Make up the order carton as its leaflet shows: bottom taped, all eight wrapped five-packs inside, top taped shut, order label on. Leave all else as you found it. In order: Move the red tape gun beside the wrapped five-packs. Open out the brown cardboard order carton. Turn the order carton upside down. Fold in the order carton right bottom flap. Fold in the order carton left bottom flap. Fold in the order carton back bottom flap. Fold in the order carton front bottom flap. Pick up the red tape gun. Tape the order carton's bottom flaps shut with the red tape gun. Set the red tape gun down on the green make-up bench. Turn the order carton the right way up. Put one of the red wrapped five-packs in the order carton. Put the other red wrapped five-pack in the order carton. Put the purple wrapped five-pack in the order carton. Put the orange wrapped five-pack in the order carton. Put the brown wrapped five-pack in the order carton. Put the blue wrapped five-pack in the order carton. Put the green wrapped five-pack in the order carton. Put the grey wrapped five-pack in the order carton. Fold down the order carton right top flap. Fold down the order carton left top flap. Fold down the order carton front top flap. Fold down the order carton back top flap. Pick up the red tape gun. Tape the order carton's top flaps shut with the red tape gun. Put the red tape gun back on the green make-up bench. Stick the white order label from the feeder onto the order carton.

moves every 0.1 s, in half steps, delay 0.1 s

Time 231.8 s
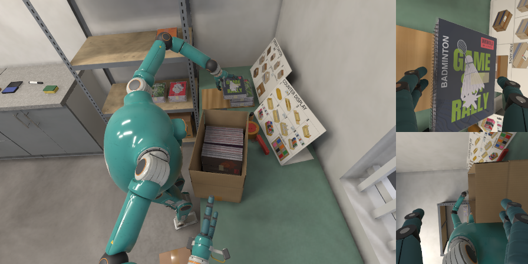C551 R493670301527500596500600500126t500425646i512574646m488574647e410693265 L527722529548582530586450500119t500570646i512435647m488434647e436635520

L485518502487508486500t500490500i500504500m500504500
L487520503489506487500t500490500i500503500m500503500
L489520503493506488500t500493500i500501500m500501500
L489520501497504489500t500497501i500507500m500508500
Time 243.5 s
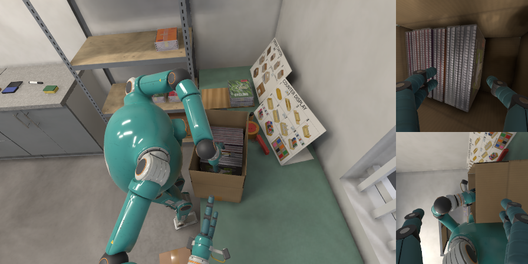C551 R493669301527500596500600500126t500425646i512574646m488574647e410693265 L505698369522590538488541410094t500556646i512445648m488445647e467620411

L515394552499466487500t500527489i500472487m500471487e478442535
Re500500500 L519416582497464487500t500527482i500469482m500468482e482442557
L523444608497466487500t500521484i500475485m500475485
L525468621499470489500
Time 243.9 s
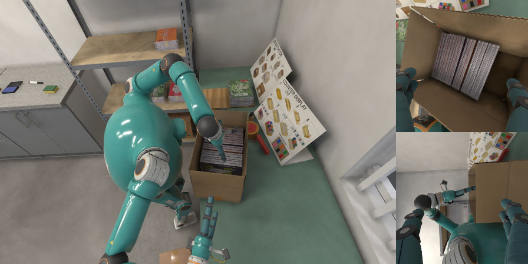C551 R493669301527500596500600500126t500425646i512574646m488574647e410693265 L508675379521589542514539409126t500588637i512413638m488413638e462607419

L525470623499470487500t500506494m500494496
L525476623499470489500i500499499
L525478623499472489500e484474581
L527480623501472490500
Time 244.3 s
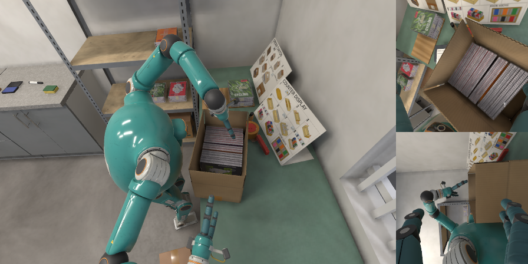C551 R493669301527500596500600500126t500425646i512574646m488574647e410693265 L513669406518588545538536415126t500602626i512397629m488398629e462600440

L531488622499470487500
L536502620499468487500
L543518617499468487500
L548530613499468487500
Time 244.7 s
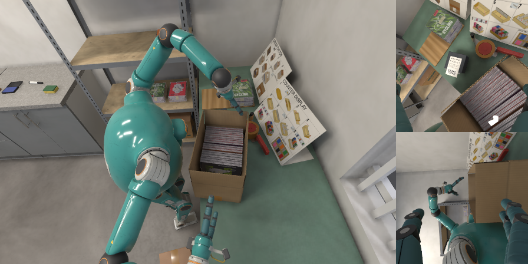C551 R493669301527500596500600500126t500425646i512574646m488574647e410693265 L519667433515587548559531425126t500602626i512398629m488397628e459598456

L551538611497468487500
L551540609497468487500e521530539
L552542607499468487500e521532530
L552544607499468487500
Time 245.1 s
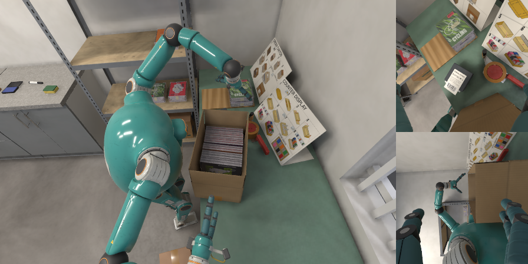C551 R493669301527500596500600500126t500425646i512574646m488574647e410693265 L530675458511586549578523442126t500602626i512398629m488397628e462603467

L552540607497468487500
L553548610497468487500
L551546609497468487500
L547548608497468487500
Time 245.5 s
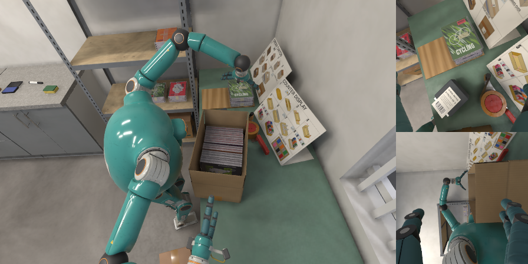C551 R493669301527500596500600500126t500425646i512574646m488574647e410693265 L542686485506586550593514466126t500602626i512398629m488397628e470617476

L537558607499472487500e526570534
L526566602501478490500e521570539
L515576599500482492500e515568537
L505584597500484492500
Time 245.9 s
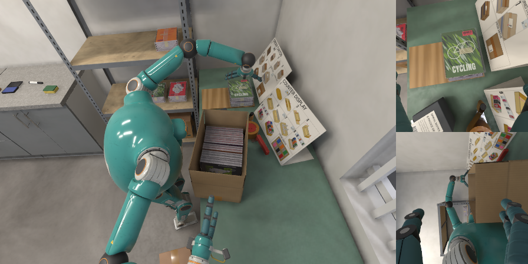C551 R493669301527500596500600500126t500425646i512574646m488574647e410693265 L548697505503586550598507483126t500602626i512398629m488397628e474628481

L502582594500484492500
L501588589498484493500
L501572573499488496500
L501548550501492496500
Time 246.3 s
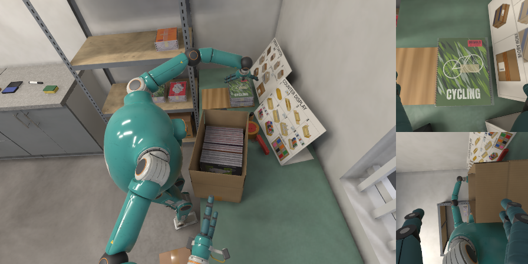C551 R493669301527500596500600500126t500425646i512574646m488574647e410693265 L548717528500587550600502497126t500602626i512398629m488397628e477648488

L500524525501496496500
L499508510
L499500502
hold
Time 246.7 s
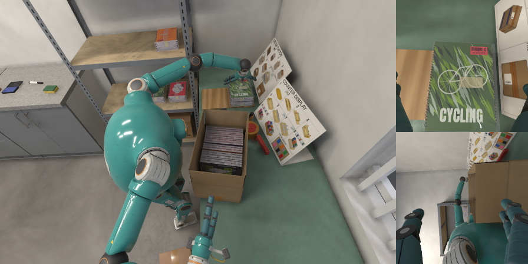C551 R493669301527500596500600500126t500425646i512574646m488574647e410693265 L548722533500587550600500500126t500602626i512398629m488397628e478652489

hold
L500520506502500501500
L498550514504500501500
L498568516504500501500
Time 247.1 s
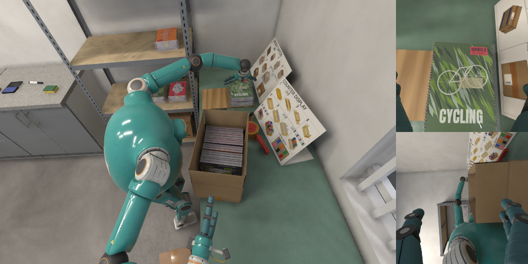C551 R493669301527500596500600500126t500425646i512574646m488574647e410693265 L548723533500586551600500500126t500602626i512398629m488397628e478653488

L500562515504498499500
L500552508
L499544502
L496528499
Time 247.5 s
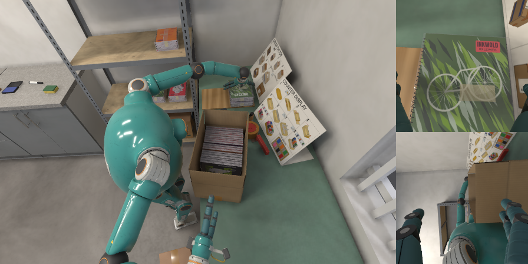C551 R493669301527500596500600500126t500425646i512574646m488574647e410693265 L548737536500585553600500500126t500602626i512398629m488397628e480664486

L492514500
L477502502496500501500
L459500499491500502500
L446500500487500501500e458444563
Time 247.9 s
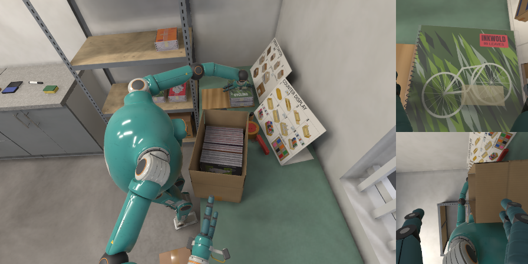C551 R493670301527500596500600500126t500425646i512574646m488574647e410693265 L545740536500586551600500500126t500602625i512398629m488397628e477660492

L444498499485500500500
L459498499490500499500
hold
hold
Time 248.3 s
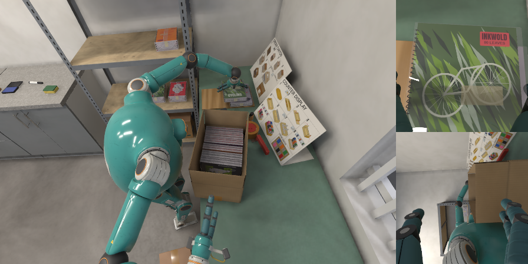C551 R493669301527500596500600500126t500425646i512574646m488574647e410693265 L536740536500589545600499500126t500602625i512398629m488397628e470653500

hold
L494482500496500491500i500502501m500502501
L489462501493498479500i500511507m500512507
L485458500493498473500i500513508m500513508
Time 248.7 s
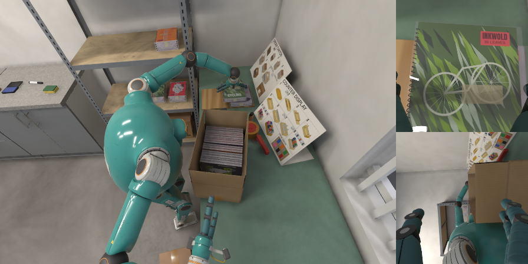C551 R493670301527500596500600500126t500425646i512574646m488574647e410693265 L535739535502590544600497500126t500602625i512398629m488398629e468651502

L483470495491500471500i500513508m500513508e438458545
L482478491492502467500i500511507m500512508e428470551
L482482489493504465500i500513508m500512508
L478492488492504467500i500512508m500511508
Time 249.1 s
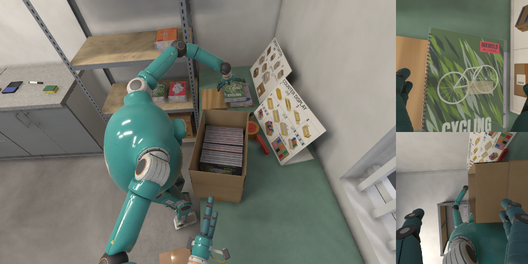C551 R493669301527500596500600500126t500425646i512574646m488574647e410693265 L532732534523589539597475502126t500602625i512412638m488412638e455641512

L478496490492504469500i500511506m500511506
L477502492491504473500i500511504m500512504
L478506496489504478500i500512502m500514502
L480510499488506482500i500512501m500511501
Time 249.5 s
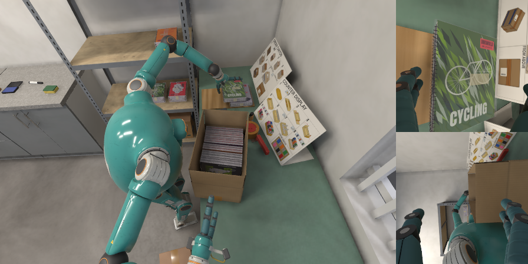C551 R493669301527500596500600500126t500425646i512574646m488574647e410693265 L528731532544584533588453501126t500602626i512426646m488426646e441639519

L483512502488508482500i500512500m500511500
L485518502490508485500i500507500
L487522503489508487500t500493505i500503501m500504501
L491520502493506488500t500497503i500502500m500501500
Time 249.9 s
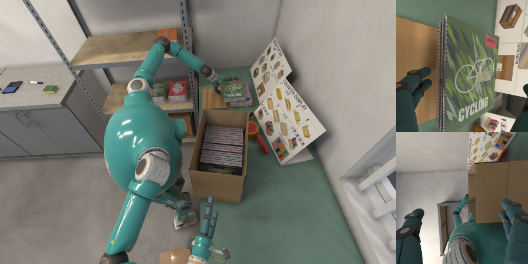C551 R493669301527500596500600500126t500425646i512574646m488574647e410693265 L524734531557579522581441501126t500602626i512441647m488441647e431644525

L491518502497504489500t500489510i500504500m500504500
L492516500499502489500i500503499m500503499
L494516500498500491500i500502499m500503499
L496516501498500491500t500489508i500501500
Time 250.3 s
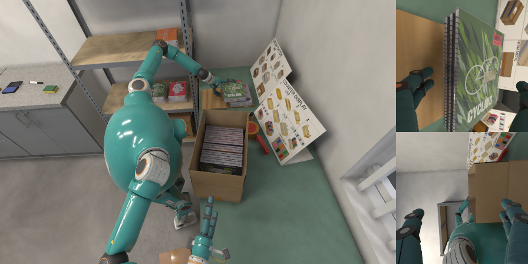C551 R493669301527500596500600500126t500425646i512574646m488574647e410693265 L522737531563575518576435501126t500593634i512444647m488444647e427648527

L498514499500500492500t500482510
L500510500500500494500t500476508
L500506500501500496500t500478505
L499504502t500484502
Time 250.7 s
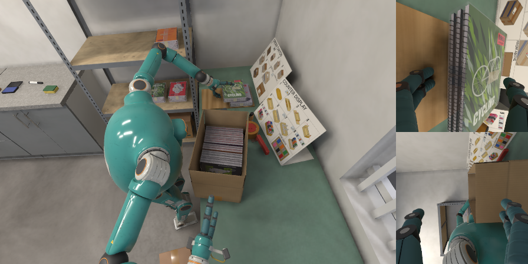C551 R493669301527500596500600500126t500425646i512574646m488574647e410693265 L522740531568572518573431501114t500576644i512444647m488446646e424652528

Lt500489501i500501500m500500501
Lt500489502i500510500m500508501
Lt500479502i500519500m500517501
L504502501t500479500i500522499m500523498
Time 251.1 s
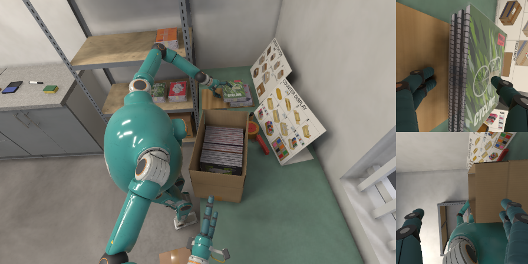C551 R493669301527500596500600500126t500425646i512574646m488574647e410693265 L522741531568571518572431501094t500558646i512446647m488448647e424653528

L519500499t500480498i500519498m500522497
L533504501t500490499i500508499m500510498e533502492
L537508500t500490498i500508499m500509499e540502490
L535506499499500502500t500494499m500505500e538500490
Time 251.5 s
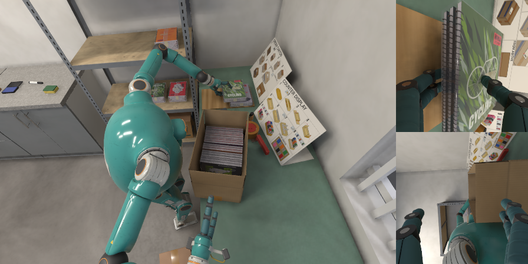C551 R493669301527500596500600500126t500425646i512574646m488574647e410693265 L525740532569570519571430500055t500541646i512467646m488471645e427653528

L525492499t500495499i500505500m500504500e525488490
L513476499t500494500m500504500e510476492
L502456499t500487498i500511498m500512498e500464494
L499446498t500487498i500513498m500514498e493456494
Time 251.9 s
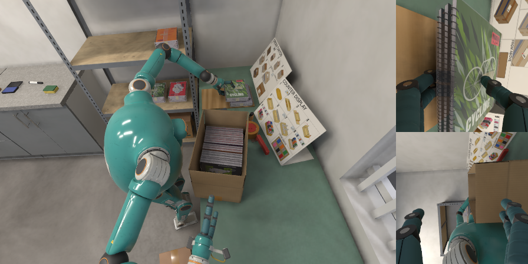C551 R493669301527500596500600500126t500425646i512574646m488574647e410693265 L530737532569570518572430501051t500538645i512469646m488471646e431650526

L505438497t500487498i500514498m500515498e498452491
L513432499t500488497i500514497m500514497
L523432500t500487497i500514497m500515497
L529436500t500486497i500514497m500515496
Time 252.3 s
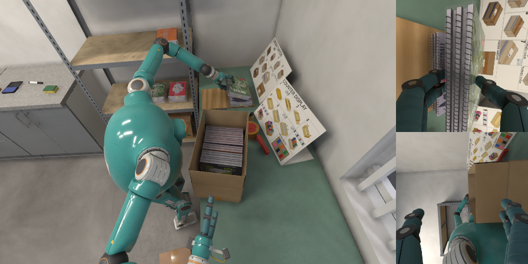C551 R493669301527500596500600500126t500425646i512574646m488574647e410693265 L532725532568571518572430501035t500530644i512477646m488479646e430642525

L532446498t500485497i500513497m500516496
L532456498t500484496i500514496m500517495e515486490
L521472499t500483495
L508486500t500482494i500514495m500518493
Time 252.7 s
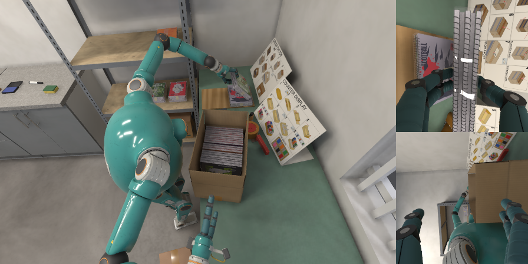C551 R493669301527500596500600500126t500425646i512574646m488574647e410693265 L539713532568571518572431501032t500529645i512480646m488480646e434636521

Lt500481493i500515495m500519493
L501494498
Lt500479493i500516495m500520493
Lt500478492m500521492
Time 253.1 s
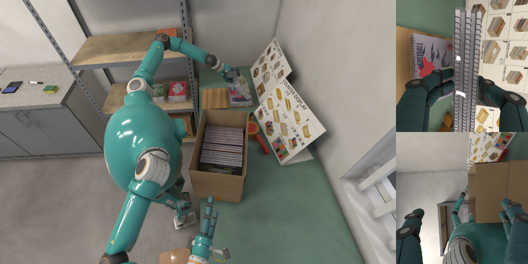C551 R493669301527500596500600500126t500425646i512574646m488574647e410693265 L540713532567571518573431501032t500529645i512480646m488480646e434636521

L500496500i500517494m500522492
L508492500500500506500
L522488502500500516500t500476491i500518493m500523491
L541478501501500527500e561500473
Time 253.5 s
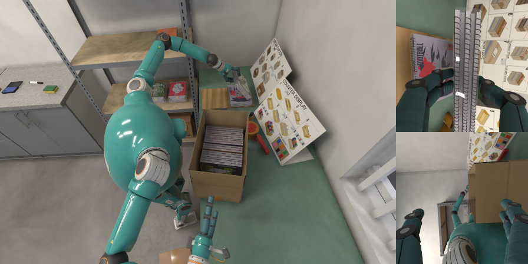C551 R493669301527500596500600500126t500425646i512574646m488574647e410693265 L541712532564574518575434501032t500529645i512480646m488480646e436635520

L552474500500500537500e584518465
L550462491499504541500
L542444484500508537500
L512420464502514521500
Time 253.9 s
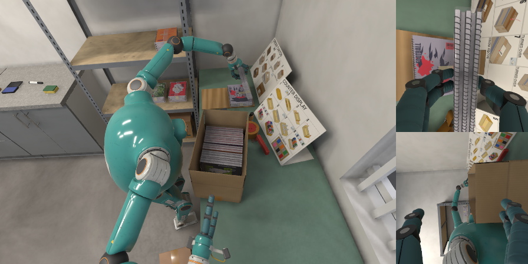C551 R493669301527500596500600500126t500425646i512574646m488574647e410693265 L552705531538591517592462499031t500529645i512480646m488481646e457638509

L478404442502520507500
L456400432502520501500
L452408425502520501500
L453412421501520502500
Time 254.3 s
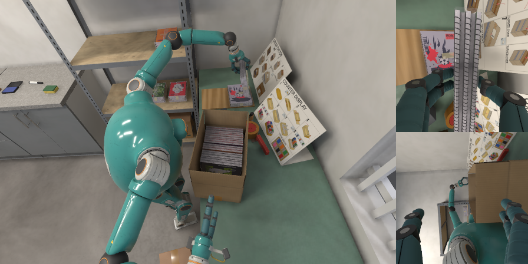C551 R493669301527500596500600500126t500425646i512574646m488574647e410693265 L546688518536592513593465486031t500529645i512480646m488481646e452629508

L454412419501520502500e458446495
L452410419502520501500e456448492
L450410418502520501500e463454490
L451410420501520502500e472462488
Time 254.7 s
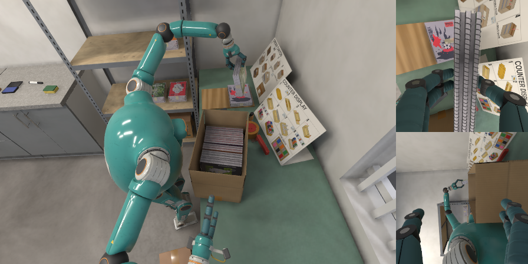C551 R493669301527500596500600500126t500425646i512574646m488574647e410693265 L537669501537593509590467471031t500529645i512480646m488481646e443617508

L454412419501520502500e475464487
L452412417499522502500e476466483
L450414416501522502500e480466480
L449426412501522502500i500518494m500524490e483466477
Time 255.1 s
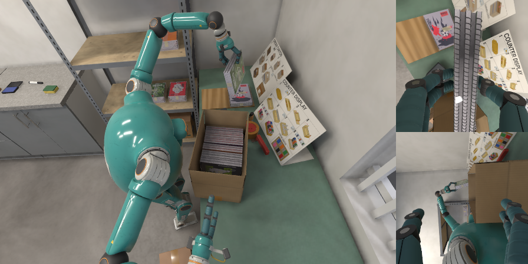C551 R493669301527500596500600500126t500425646i512574646m488574647e410693265 L527651483536593504585469457031t500529645i512480646m488481646e437609505

L446438402501524502500e484466475
L443456397501528502500e487472478
L442472393501530502500e491476479
L442486391501530504500e500480477
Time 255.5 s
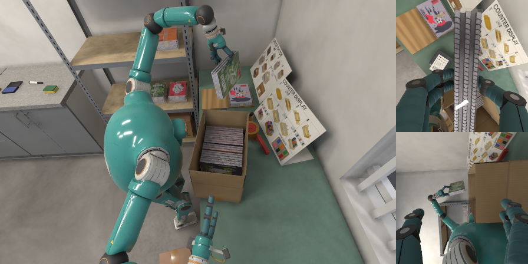C551 R493670301527500596500600500126t500425646i512574646m488574647e410693265 L515639461534594499576472441031t500529645i512480646m488481646e433602500

L441486389501530502500e500474469
L450492387501530502500e510476463
L457492383501528502500e518476455
L471496378501522502500e530476444
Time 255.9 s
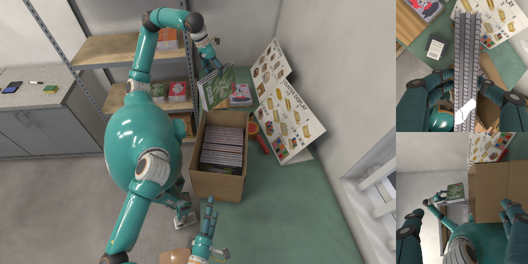C551 R493669301527500596500600500126t500425646i512574646m488574647e410693265 L503638433530595492559475424031t500529645i512480646m488481646e435596491

L484500375499516502500e536474429
L493502374499514502500e539476417
L499506375499512502500e541482412
L500506376499512502500e542490408
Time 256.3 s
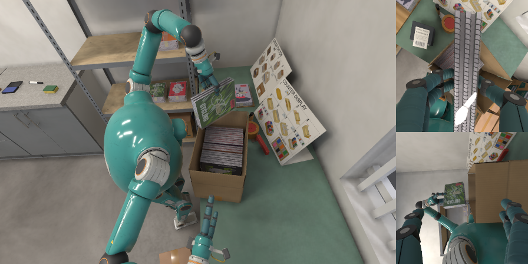C551 R493670301527500596500600500126t500425646i512574646m488574647e410693265 L501639409528596491552477418031t500529645i512480646m488481646e442592478

L500502376500514500500e538496405
L500504378500512500500e531500401
L499504380498512501500e525504399
L499502404498510501500
